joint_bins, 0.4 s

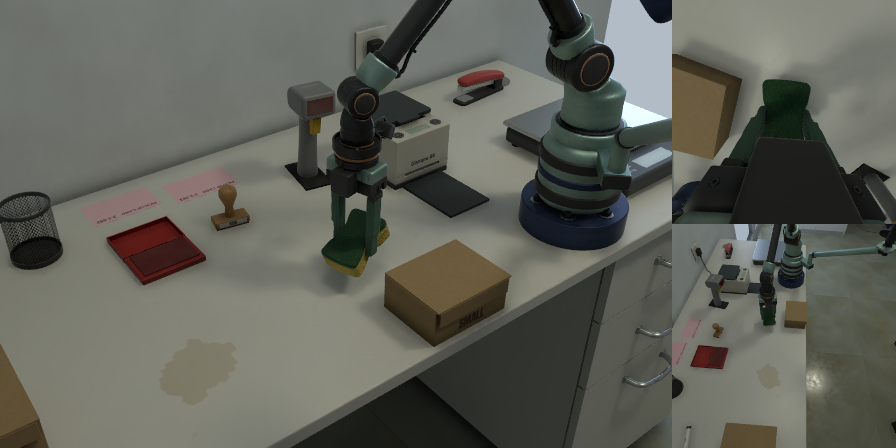R joints -30 28 111 40 -31, 346 204 68, 2 1 -100, 88 -48 1, 48. Camera 221 1130 721, 14 -82 -55, -99 -15 -1

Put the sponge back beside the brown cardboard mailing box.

140 92 203 91 103 148
